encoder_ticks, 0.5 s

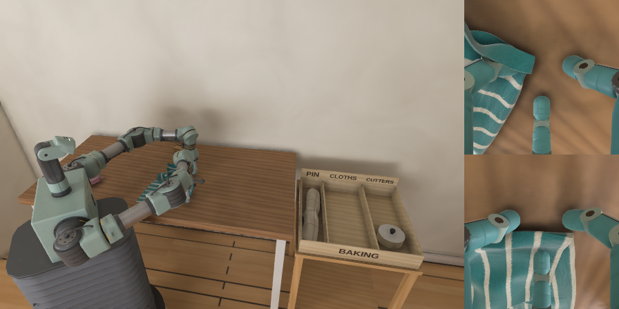R joints 98 -7 -100 66 -105 98 16, 505 120 868, -6 4 -100, -90 -43 4, 46, tips 0 -31 146, 27 15 146, -27 16 147. L joints 93 38 -92 63 -126 116 28, 601 330 868, -7 2 -100, 76 65 -4, 46, tips 0 31 147, 27 -16 146, -26 -15 146. Torso joints 266. Base. Camera 272 -1027 1880, 33 76 -55, 91 -41 -2
3161,1971,907,2798,856,3168,2225,46,0,-31,146,27,15,146,-27,16,147,3102,2477,1000,2769,615,3363,2364,46,0,31,147,27,-16,146,-26,-15,146,266,0,0,2048

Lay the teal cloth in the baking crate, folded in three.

3159,1971,907,2802,854,3164,2230,37,0,-27,146,24,14,146,-23,13,146,3103,2479,1000,2775,614,3363,2366,36,0,25,147,23,-14,146,-23,-13,146,266,0,0,2048
